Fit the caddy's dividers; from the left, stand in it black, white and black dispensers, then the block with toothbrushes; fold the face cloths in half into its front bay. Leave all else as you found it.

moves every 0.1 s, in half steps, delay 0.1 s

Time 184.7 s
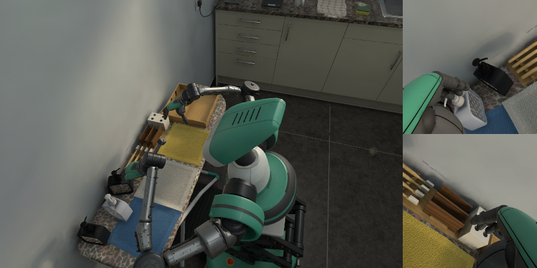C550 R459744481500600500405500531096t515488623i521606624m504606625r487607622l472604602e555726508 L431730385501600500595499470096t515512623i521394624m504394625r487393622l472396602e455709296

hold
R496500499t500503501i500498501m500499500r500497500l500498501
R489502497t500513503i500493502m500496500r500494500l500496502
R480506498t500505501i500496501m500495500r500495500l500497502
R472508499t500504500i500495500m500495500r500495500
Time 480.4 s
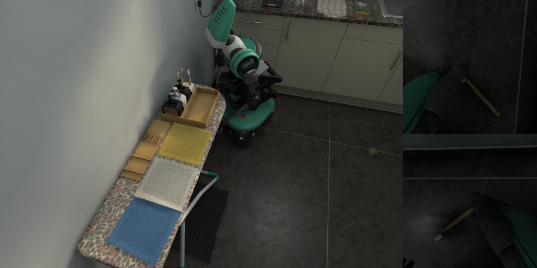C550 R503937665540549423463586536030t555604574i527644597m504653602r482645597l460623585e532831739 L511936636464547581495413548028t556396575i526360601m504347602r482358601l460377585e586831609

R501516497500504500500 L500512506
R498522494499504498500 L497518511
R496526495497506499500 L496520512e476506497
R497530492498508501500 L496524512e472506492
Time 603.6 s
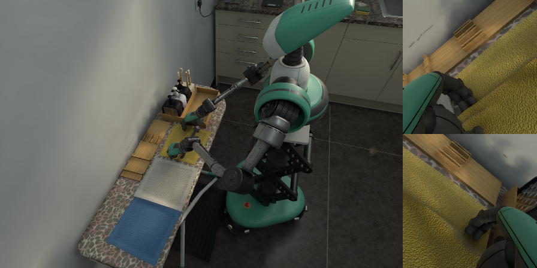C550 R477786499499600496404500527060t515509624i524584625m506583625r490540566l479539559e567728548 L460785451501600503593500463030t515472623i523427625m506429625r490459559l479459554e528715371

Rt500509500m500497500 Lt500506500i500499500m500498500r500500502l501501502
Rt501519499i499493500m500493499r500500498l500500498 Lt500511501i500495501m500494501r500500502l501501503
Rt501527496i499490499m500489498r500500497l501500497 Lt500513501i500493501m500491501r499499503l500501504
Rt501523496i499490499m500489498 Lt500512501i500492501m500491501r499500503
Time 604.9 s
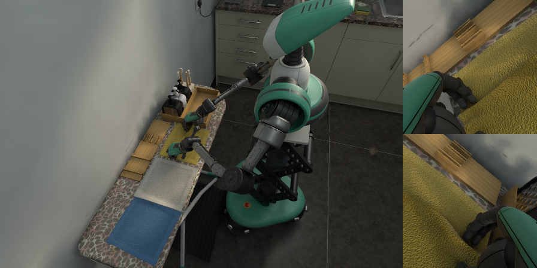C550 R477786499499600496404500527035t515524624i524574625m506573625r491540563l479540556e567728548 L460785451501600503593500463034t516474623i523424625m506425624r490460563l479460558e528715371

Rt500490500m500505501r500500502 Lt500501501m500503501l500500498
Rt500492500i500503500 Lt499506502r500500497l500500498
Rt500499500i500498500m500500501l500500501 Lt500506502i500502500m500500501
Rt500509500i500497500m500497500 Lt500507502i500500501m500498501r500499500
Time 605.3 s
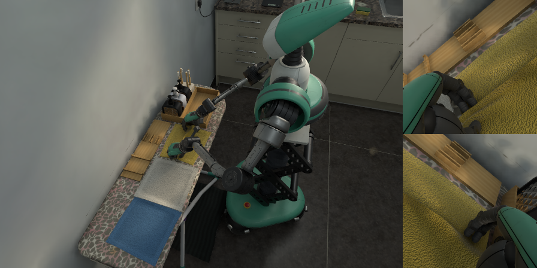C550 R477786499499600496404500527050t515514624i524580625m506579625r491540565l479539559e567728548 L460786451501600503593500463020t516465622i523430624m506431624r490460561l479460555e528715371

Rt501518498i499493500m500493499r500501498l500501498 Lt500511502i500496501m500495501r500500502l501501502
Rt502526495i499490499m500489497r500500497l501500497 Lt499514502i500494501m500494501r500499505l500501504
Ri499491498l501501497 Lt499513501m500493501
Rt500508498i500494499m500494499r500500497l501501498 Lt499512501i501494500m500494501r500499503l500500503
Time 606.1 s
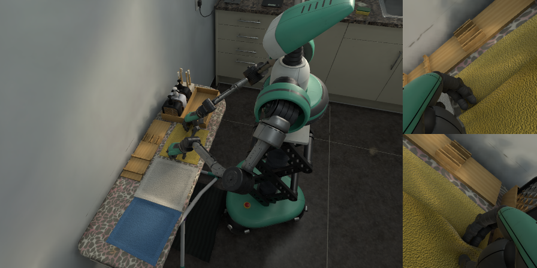C550 R477786499499600497404500527018t516535622i523568624m507568624r491540561l479540555e567728548 L460785451501600503593500463045t515483624i524423625m506424625r490459566l479461559e528715371

Rt499489502i501504501m500504502r499500503l500500503 Lt501484498i499507500m500506499r500500497l500500498
Rt500487502i501506501m500506502 Lt502476495i499510498m500510497l501500497
Rt500488501m500506501 Lt502479495i499510498m500510497r500500497
Rt500490501i500504501m500506501r500500502l500500503 Lt501491498m500506499r500500497l501499497
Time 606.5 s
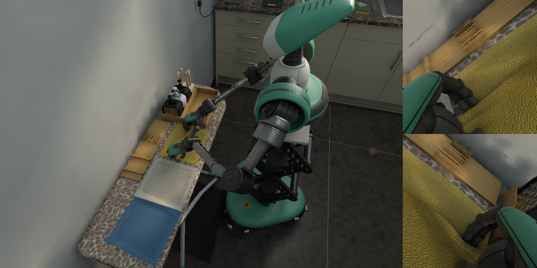C550 R477786499499600496404500527028t515527624i523571625m507570625r490540563l479540556e567728548 L460785451501600503593500463027t516470623i523429625m506429624r490459564l479461558e528715371

Rt500491500i500503500r500500502 Lt499502501i500503500m500501501
Ri500503500m499504501l500499503 Lt499507503i500500501m500499502r500500497l500500498
Rt500499500i500500499m500502500r500501502 Ll500500498
Rt500509499i500495499m500497499r500501500l501500500 Lt499507502i500499501m500498501r499500500l501500500
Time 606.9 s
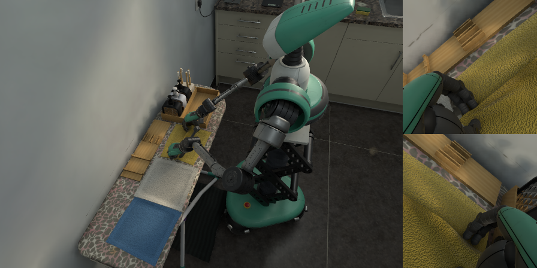C550 R477786499499600496404500527041t515518624i524574625m506574625r490540565l478539559e567728548 L460786451501600503593500463015t516463621i523434624m506434623r491460561l479460555e528715371

Rt501518497i499491498m500493498r500501498l501500497 Lt499510502i501496501m500496501r500500502l500500503
Rt502525494i499488498m499489497r500500497 Lt499512502i501495501m500494502r500500506
Rr500500497l501500497 Lt500511502r500500505
Rt500507499m500495500r500500497l501500497 Lt500510501i500495500m500495501l500500502
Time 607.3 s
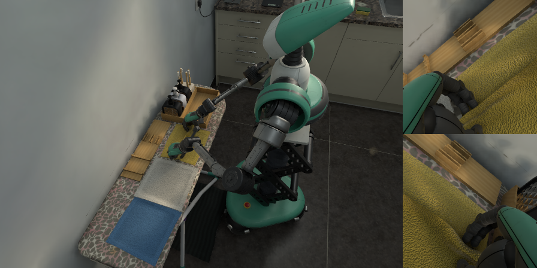C550 R477786499499600497404500527013t516537620i523564623m506566623r490540563l479539558e567728548 L460785451501600503593500463026t515472624i524432625m506431624r490460564l479460557e528715371

Rt499497502i500499501m500499501r500500497 Lt500509501i500495500m500495501l500500502
Rt499494503i500501501m500501501r500500497l500500498 Lt500508500m500495501r500500501
Rt499494502m500501501l500500498 Lt500502501i500500501m500499501
Rt499494502i501502501m500502501r500501500l501500500 Lt500493499i500502500m500502500
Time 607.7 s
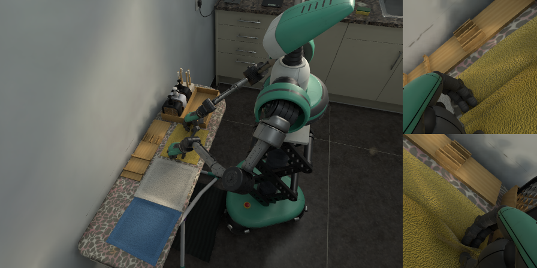C550 R477786499499600497404500527010t516538621i523562624m506564623r490540560l479539555e567728548 L460785451501600503593500463035t515478624i524428625m506429625r490460566l479460559e528715371

Rt499491502i501505501m501504501r500500502l500500503 Lt501483497i499506499m500506499r500500497l500500498
Rt499489502i501506501m501505501r500501505l500500504 Lt502476494i499510498m500510497
Rt500490502i500506501m500505502l500499503 Li499509498r500500497l501500497
Rt500491502i500505501m500505502r500501503l500500503 Lt501493498i500506499m500505499r500500497
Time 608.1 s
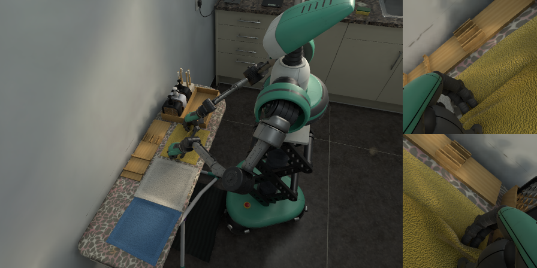C550 R477786499499600496404500527023t515529623i524567625m506567624r490541563l479539557e567728548 L460786451501600503593500463011t516461621i523434624m506436623r490460563l478460557e528715371

Rt500497501i500501501m500501502r500499502 Lt500501501
Rm500500501r500499501l500500502 Lt499504502i500501501m500500501r500500499
Rt500502500i500497500m500498500r500499501 Lt499513504i501498501m500498502r500500504l500501504
Rt500506499i500497499m500498499l501500500 Lt499508503i500497501
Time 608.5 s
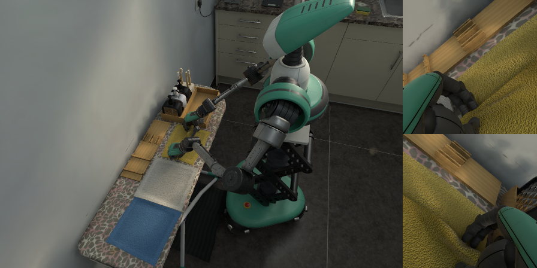C550 R477786499499600496404500527028t515526624i523569626m506568625r490540566l479539560e567728548 L460786451501600503593500463009t516460621i523436624m506437623r490460562l479460556e528715371

Rt501515497i499493498m500494498r500500498l501500498 Lt500500501i501500500m500501500r500499502l500500502
Rt502522493i499490497m500490496r500500497l501500497 Li500501500m500501500r500500497l500500497
Rt502520493i499490497m499490497 Lt500495499m500502500l501500497
Rt501513495i499493498m499493498r500500497l501500497 Lt501490497i499505499m500505499r500500497l501500497
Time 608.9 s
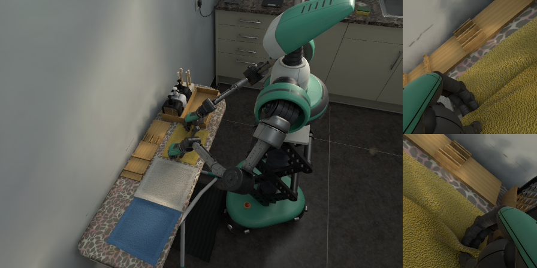C550 R477786499499600497404500527004t517542620i523560623m506561623r490540563l479539558e567728548 L460786451501600503593500463012t516464623i524436625m506437624r491460563l479461556e528715371

Rr500500497 Lt501487495i499506498m500507498r500500497l501499498
Rt500509497i500494499m500494498l500500497 Lt501485494i499508498m499508497l500500498
Rt500510497m500493498r500500497 Lt501486494i499508498r499500497l500500498
Rt500510496i500493498l500500498 Ll500500498
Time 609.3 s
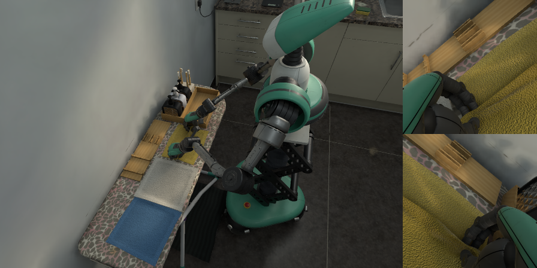C550 R477786499499600497404500527002t517543621i523560624m506560624r491540560l479539555e567728548 L460786451501600503593500463005t516459622i523439624m506440623r491460560l479461554e528715371

Rt500511496i499492498m500492498r500501497l500501498 Lm500507497r500499498l500499498
Rt500512496i499491498m500491497 Lt502486494i499507498r500499498
Rl500501498 Ll500499499
Rt500513495i499491497r499501499 Lm500508498r500499499l500499499
Rt500514494i498490496m499490496l500501499
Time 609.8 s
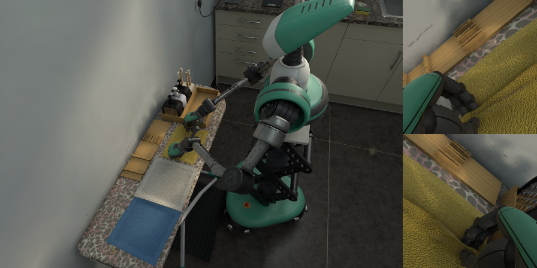C550 R477786499499600496404500527002t518543622i524559625m506560624r490541557l479540552e567728548 L460786451501600503593500463004t516459622i523440624m506440624r490459557l478459552e528715371

Rr499501499 Lt502485494r500499499l500499499
Ri498490497r500501499l500501499 Li499508498r499499499
Rr500502499l500501499 Lr499499499
Lm499508497r499499499
Lt502484494m499509497
Ri499490496 Lr500499500
Rt500515494 Li499508497
Lt502483493m500509496
R502502499 L501504497i499509497
R502494499 L501496497
R503486501 L501488497
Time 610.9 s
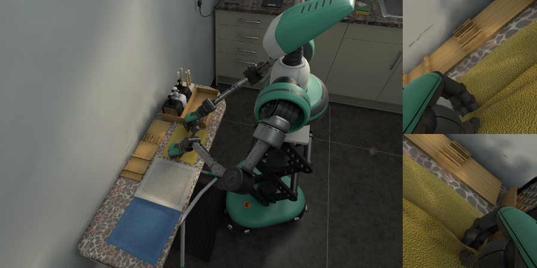C550 R477786499499600496404500527001t517543622i523559625m506559625r490543556l478542551e567728548 L460786451501600503593500463004t516459623i523440624m506440624r490457556l478458551e528715371

R501472502 L500474500
R500464500 L500462500
R500458500 L500456500
R500456500 L500456500
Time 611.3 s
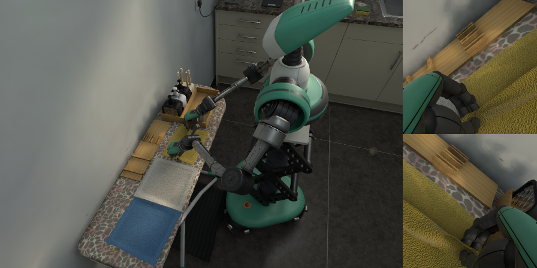C550 R477781499499600496404500527001t517543622i523559625m505559625r490543556l478542551e567728549 L460781451502600503593500463003t516459623i524441624m506440624r490457556l478458551e528714370

R498452501m500490496 L500454500
R500454500e489488510 L500454500
R500454500 L500454500
R501454502i498489496m500490495 L500454500e491480490
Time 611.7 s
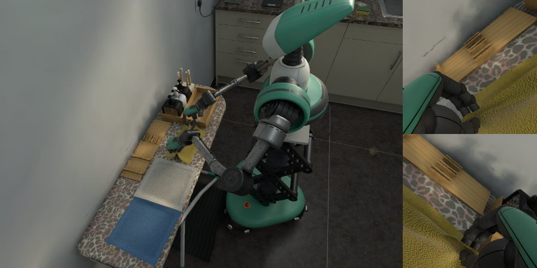C550 R477772499499600496404500527001t517543622i524559625m506559625r490543556l478542551e566726550 L460772450501600503593500463003t516459623i524441625m506440624r490457556l478458551e527710368

R501454502 L500454500e491478490
R501456502 L501456502501500502500
R501456502501500504500 L501454504501500504500
R501454504503500508500 L501454502502500506500
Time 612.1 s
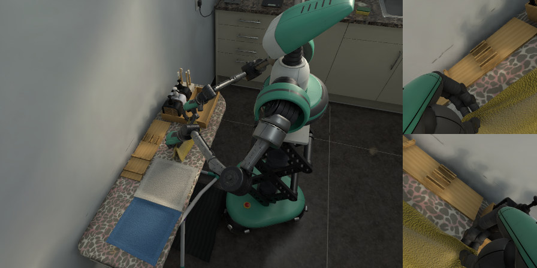C550 R477762499499600496404500527001t517543622i523559625m506558625r490543556l478542551e564724552 L460762451501600503593500463003t516459623i524441625m506440624r490457556l478458551e525707366

R500454506503500508500 L501454504503500508500
R500454506503500508500 L502456506504500507500
R501458504503498508500 L499458504503498508500
R501462504502498506500 L501462502503498508500
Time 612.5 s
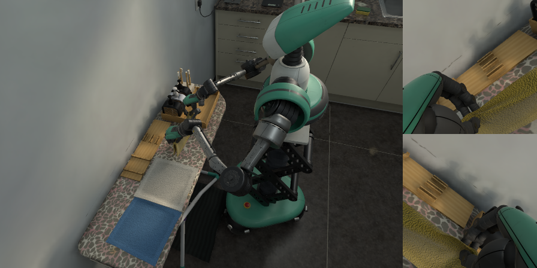C550 R477753500493600498404494527001t517543622i523559625m506559625r490543556l478542551e563723554 L460753452496600506593506463003t516459623i524440625m506440624r490457556l478458551e525704364

R501470504501500504500 L501470504502500506500
R501476504501500504500 L501478504
L501486502
hold
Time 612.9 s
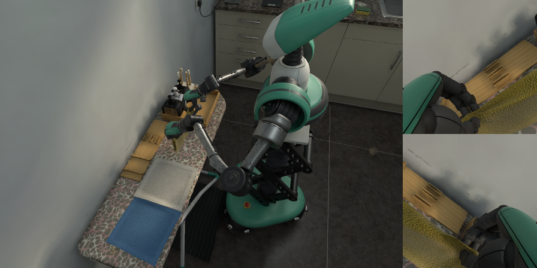C550 R477746501490599499404490526001t517543622i523559625m506559625r490543556l478542551e563721555 L460746453492599507593510463003t516459622i524440625m506440625r490457556l478458551e525703363

R500500500
hold
R500498500 L500500500501500502500
hold
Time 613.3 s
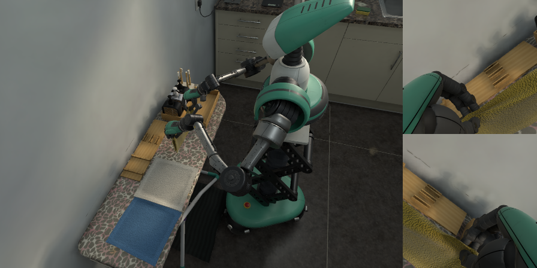C550 R477746501489599499404490526001t517543622i523559625m506559625r490543556l478542551e563721555 L460746453492599507593510463003t516459622i524440625m506440625r490457556l478458551e525702363

hold
hold
hold
hold
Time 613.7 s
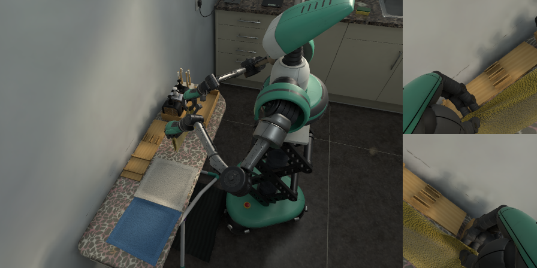C550 R477746501489599499404490526001t517543622i523559625m506559625r490543556l478542551e563721555 L460746453491599507592511463003t516458622i524440625m506440625r490457556l478458551e525703363

hold
hold
hold
hold
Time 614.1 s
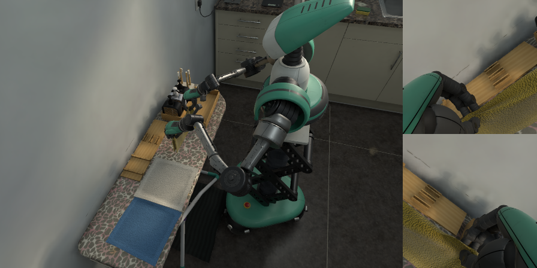C550 R477746501489599499404490526001t517543622i523559625m506559625r490543556l478542551e563721555 L460746453491599507592511463003t516458622i524440625m506440625r490457556l478458551e525703363

hold
R504500511501500504500e507494515 L504498511501500502500
R507500527502500506500 L507498527501500504500
R511500545503500508500 L511500545503500508500
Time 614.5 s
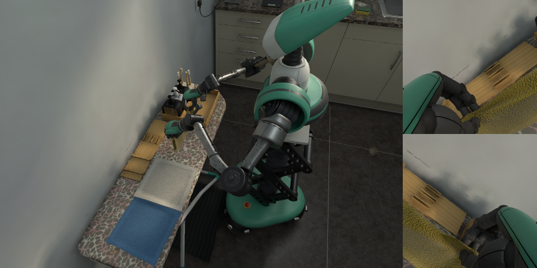C550 R477746501488599499404489526001t517543622i523559625m506559625r490543556l478542551e563721556 L460746453491599507592511463003t516458622i524440625m506440625r490457556l478458551e525703364

R513500557501500510500 L514500554506498511500
R515498565502500512500 L516500562506498511500
R516500568504500513500 L518500568504500513500
R517500570504500513500 L519498570504500513500m499510496e487534549
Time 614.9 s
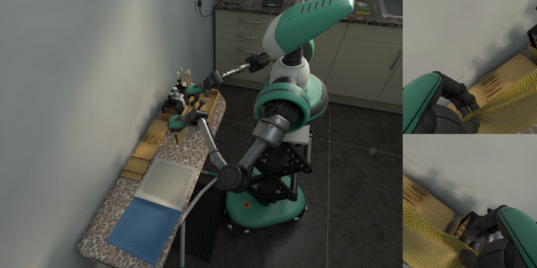C550 R479746512482598501405482526001t517543622i523559625m506559625r490543556l478542551e572720564 L463746464485598510592518465003t516458622i524440625m506440625r490457556l478458551e523710370

R517502570504500513500 L519500570504500513500
R517500570502500514500e558470548 L516500568504498513500
R517500570502500512500 L517500570504498513500
R517500570504498511500 L519500570506500513500
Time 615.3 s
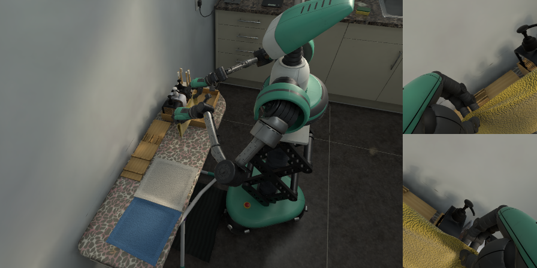C550 R482746527472596504407472525001t517543622i523559625m506559625r490543556l478542551e584715574 L466746479476596513590527465003t516458622i524440625m505440625r490457556l478458551e521717381

R517502570504500513500 L518500568506500513500
R517500570504500513500 L518500568504500513500
R516500568502500514500 L516500568504500513500
R515502571502500514500 L517500570506500513500e501516559
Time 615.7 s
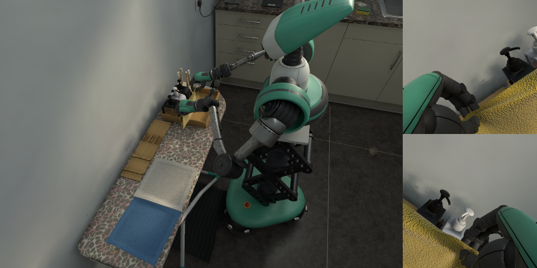C550 R486745544462592506411462523001t518543622i523559625m506559625r490543556l478542551e599706583 L470746495466593516586538467003t516458622i524440625m505440625r490457556l478458551e521725397

R515502571504500513500 L519500570506500513500e501512559
R515502571504500513500 L517500570504500513500e503512560
R514506569502498512500 L514504569504500513500e506512561
R509512566502500512500 L509510565506500513500m500511495e506510557
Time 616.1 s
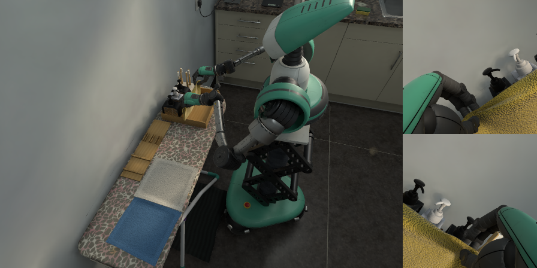C550 R489746559453588508415453522001t518544622i523559625m506559625r490543556l478542551e608697586 L473746510458588519583547469003t516457622i524440625m505440626r490457556l478458551e522727410

R504518562503500509500 L505518559506500511500e509508552
R499528549502500506500 L501528546e509506541
R496534533501500504500 L498534532501500504500e508504531
R497536516 L497538516
